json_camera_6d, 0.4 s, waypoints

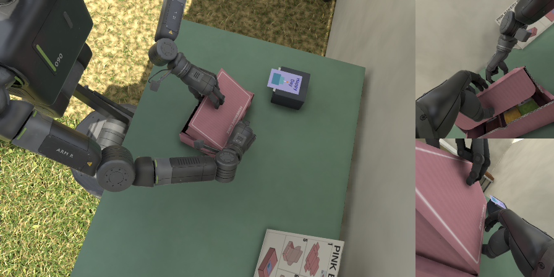R 102 -12 1167, 8 2 100, 49 -87 -2, 33, tips 15 22 124, 23 70 125, 7 71 125, -10 41 66, -22 39 59. L 5 -121 1113, 29 46 84, -84 -29 46, 48, tips 15 -15 125, 23 -77 125, 6 -78 125, -10 -41 65, -22 -39 59. Base. Camera 1153, 3 -33 -94
{"right": {"position": [0.102, -0.012, 1.167], "rotation": [-0.867, -0.492, 0.078, 0.492, -0.870, -0.016], "gripper": 0.033, "thumb": [0.015, 0.022, 0.124], "index": [0.023, 0.070, 0.125], "middle": [0.007, 0.071, 0.125], "ring": [-0.010, 0.041, 0.066], "little": [-0.022, 0.039, 0.059]}, "left": {"position": [0.005, -0.121, 1.113], "rotation": [-0.459, 0.836, -0.302, -0.838, -0.294, 0.459], "gripper": 0.048, "thumb": [0.015, -0.015, 0.125], "index": [0.023, -0.077, 0.125], "middle": [0.006, -0.078, 0.125], "ring": [-0.010, -0.041, 0.065], "little": [-0.022, -0.039, 0.059]}, "base": [0.000, 0.000, 0.000]}

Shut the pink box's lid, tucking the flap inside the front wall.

{"right": {"position": [0.102, -0.013, 1.167], "rotation": [-0.869, -0.488, 0.077, 0.489, -0.872, -0.015], "gripper": 0.034, "thumb": [0.015, 0.022, 0.124], "index": [0.024, 0.072, 0.126], "middle": [0.007, 0.071, 0.125], "ring": [-0.010, 0.040, 0.065], "little": [-0.021, 0.039, 0.059]}, "left": {"position": [0.004, -0.119, 1.121], "rotation": [-0.458, 0.836, -0.301, -0.821, -0.268, 0.504], "gripper": 0.033, "thumb": [0.016, -0.019, 0.125], "index": [0.023, -0.077, 0.125], "middle": [0.006, -0.078, 0.125], "ring": [-0.010, -0.040, 0.067], "little": [-0.022, -0.039, 0.059]}, "base": [0.000, 0.000, 0.001]}
